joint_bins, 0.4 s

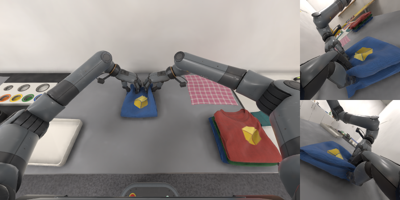R joints 67 47 -67 82 130 -50 -65, 597 -3 812, -1 34 -94, -1 94 34, 3, tips 18 45 120, 25 64 125, 6 64 126, -13 57 121. L joints 46 43 -36 88 95 -74 -53, 597 93 811, 1 -14 -99, 0 99 -14, 17, tips 17 -30 124, 25 -63 125, 6 -63 125, -14 -63 121. Torso joints 542. Base. Head 0 50. Camera 127 0 1293, 64 0 -77, 0 -100 0

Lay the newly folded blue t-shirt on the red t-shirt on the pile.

128 128 128 128 128 128 128 0 128 128 128 128 128 128 128 128 128 128 128 128 128 129 128 128 128 128 127 69 128 133 128 128 123 128 128 122 128 128 123 128 128 128 128 128 128 128
